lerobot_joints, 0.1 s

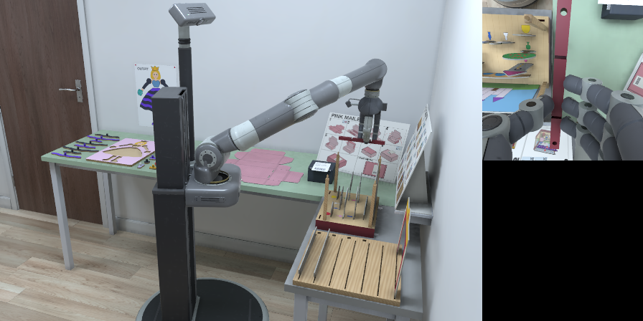R joints 12 57 78 54 -100 125 -74, 698 202 289, 0 0 -100, 30 95 0, 8, tips 0 -23 175, 30 9 178, 0 8 177, -30 8 177. Torso joints 647. Base. Camera 242 -1652 858, -4 94 -35, 100 4 0
{"j1.pos": 11.5, "j2.pos": 57.3, "j3.pos": 77.9, "j4.pos": 53.7, "j5.pos": -100.3, "j6.pos": 124.9, "j7.pos": -74.3, "grip.pos": 5, "thumb_x.pos": 0.0, "thumb_y.pos": -23.2, "thumb_z.pos": 175.3, "index_x.pos": 30.3, "index_y.pos": 9.1, "index_z.pos": 177.6, "middle_x.pos": 0.0, "middle_y.pos": 8.3, "middle_z.pos": 177.4, "ring_x.pos": -30.3, "ring_y.pos": 7.8, "ring_z.pos": 176.8, "t1.pos": 646.6, "forward.pos": 0.0, "left.pos": 0.0, "turn_left.pos": 0.0}

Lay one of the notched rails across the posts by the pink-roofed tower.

{"j1.pos": 11.3, "j2.pos": 57.4, "j3.pos": 77.7, "j4.pos": 53.4, "j5.pos": -100.4, "j6.pos": 124.9, "j7.pos": -74.6, "grip.pos": 0, "thumb_x.pos": 0.0, "thumb_y.pos": -5.4, "thumb_z.pos": 168.4, "index_x.pos": 30.3, "index_y.pos": -1.6, "index_z.pos": 172.9, "middle_x.pos": 0.0, "middle_y.pos": -2.6, "middle_z.pos": 172.1, "ring_x.pos": -30.3, "ring_y.pos": 0.6, "ring_z.pos": 173.7, "t1.pos": 646.6, "forward.pos": -42.2, "left.pos": 0.6, "turn_left.pos": -1.9}
